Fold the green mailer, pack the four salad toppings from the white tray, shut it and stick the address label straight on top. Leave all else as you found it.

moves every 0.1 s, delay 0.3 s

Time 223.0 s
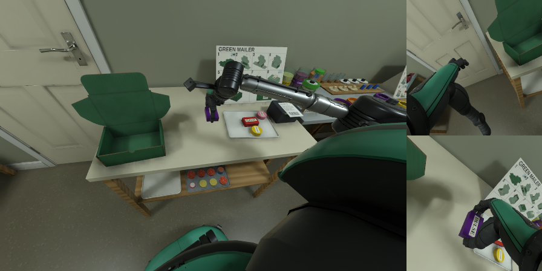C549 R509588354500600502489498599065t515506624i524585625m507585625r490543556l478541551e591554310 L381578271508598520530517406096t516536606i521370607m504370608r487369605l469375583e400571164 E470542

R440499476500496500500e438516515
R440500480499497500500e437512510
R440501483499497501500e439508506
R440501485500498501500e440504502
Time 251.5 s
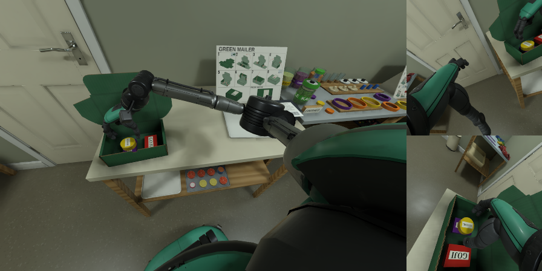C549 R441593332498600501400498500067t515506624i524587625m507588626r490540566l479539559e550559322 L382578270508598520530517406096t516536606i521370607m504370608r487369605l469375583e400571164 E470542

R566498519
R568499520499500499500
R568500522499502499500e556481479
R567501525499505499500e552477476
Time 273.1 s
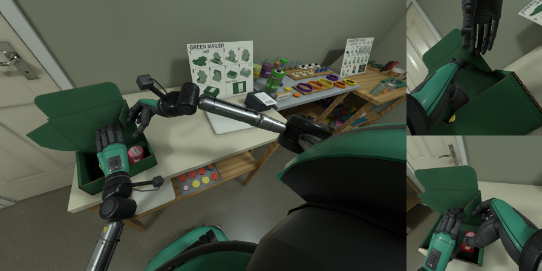C549 R450582329438571466452500588058t515509625i522581625m504585626r488585621l473587609e574569313 L434605324466560573525580446096t510536606i521370607m504369608r487369604l469375583e443607191 E470542

R533496504i500504500
R538494505i499504500 Lt506504497
R537493506
R531493505i499501500 Lt507504497
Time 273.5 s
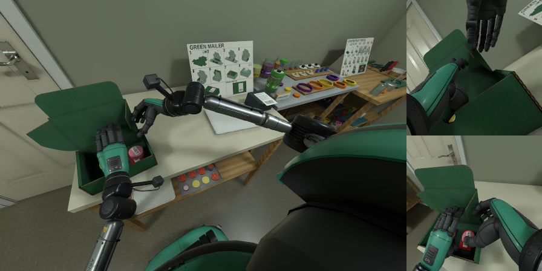C549 R457581329438571466452499588059t515509625i522583625m504585626r488585621l473587609e581566311 L434605324466559573525580446096t511536605i521370607m504369608r487369604l469375583e443607191 E470542

R522495503
R512496502 Lt507504496
R505499501 Lt507504496
Lt507504496
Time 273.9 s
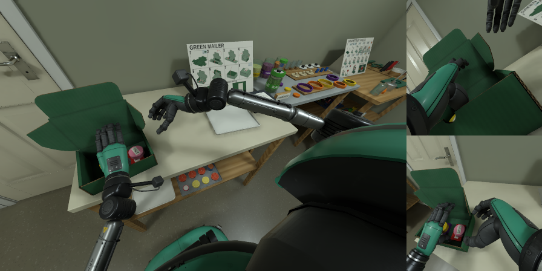C549 R469579331438571466452499588060t515509625i521585625m504585626r488585621l473587609e592559307 L434605324466559573525581446096t512537605i521370607m504369608r487369605l469375583e443607191 E470542

Lt507505496
Lt508505496
hold
hold
R501500502
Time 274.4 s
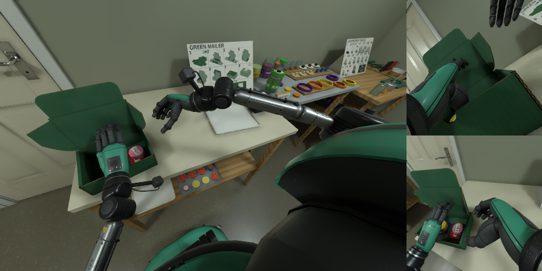C549 R471578331438571466452500587060t515509625i521585625m504585626r488585621l473587609e595556306 L434605324466559573524580446096t513537605i521370607m504369608r487369604l469375583e443607191 E470542

hold
hold
hold
R500500501 L500503502 B499500500
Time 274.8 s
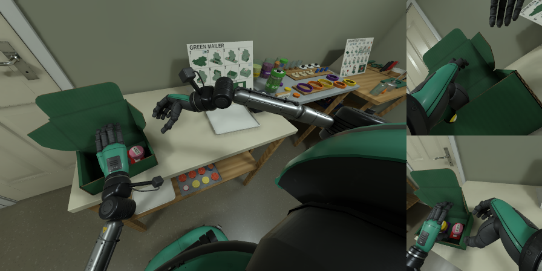C549 R472578331438571466452500587060t515509625i521585625m504585626r488585621l473587609e595556306 L434604324466559573524580446096t514537605i521370607m504369608r487369604l469375583e443607191 E470542

R498500504 L499503504 B496500500
R496500507 L497503507 B492500500
R495500508 L496503509 B489500500
R495500509 L496503510 B488500500
R495500509 L496503510 B489500500
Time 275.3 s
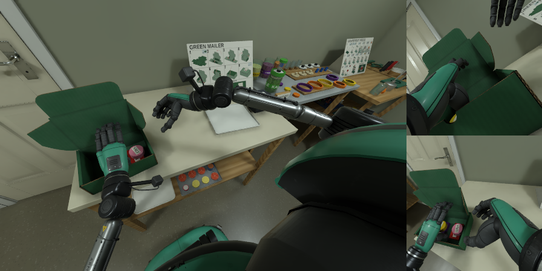C549 R471578333438571466452500587060t515509625i521585625m504585626r488585621l473587609e594557306 L433605325467560573524580445096t514537605i521370607m504369608r487369604l469375583e442607192 E470542

R496500507 L497503508 B492500500
R497500505 L498503505t504505496 B495500500
hold
hold
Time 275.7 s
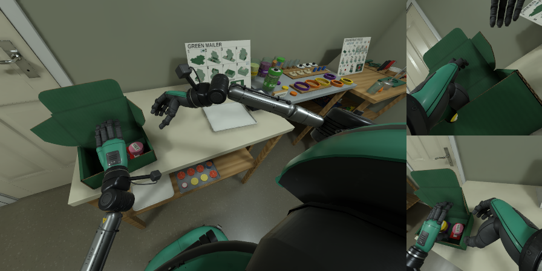C549 R469578336438571466451499587060t515509625i521585625m504585626r488585621l473587609e592558308 L431604328466559573525580446096t516537605i521370607m504369608r487369605l469375583e441607196 E470542

Lt503504496
hold
hold
R499500500502500500500 L500497499501499500500t502504496e498500500
R499499500504501500500t500497500i500503500m500503500r500503500l500503500 L500493497502498501500e497499499
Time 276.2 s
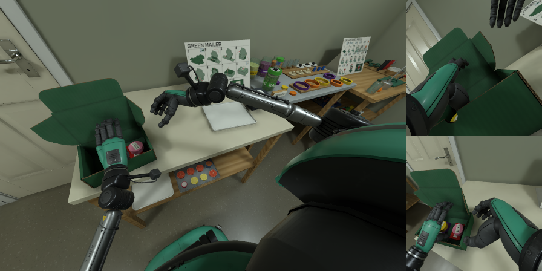C549 R468578337438571466452500587060t515509625i521585625m504585626r488585621l473587609e591559308 L431604329467560573525580446096t515537605i521370607m504369608r487369604l469375583e441607196 E470542

R498499500507502500500t500495500i500504500m500505500r500505500l500502500 L501485494505497503500e501500497
R497498500510502501500t500497500i500502500m500503500r500503500l500502500 L503478492507496503500t499501500e506500495
R496499499513503501500t500493500i500506500m500506500r500506500l500503499 L505469490509497504500t498499501
R496499499515503500500t500497500i500503500m500503500r500503500l500501500 L505461489510498505500
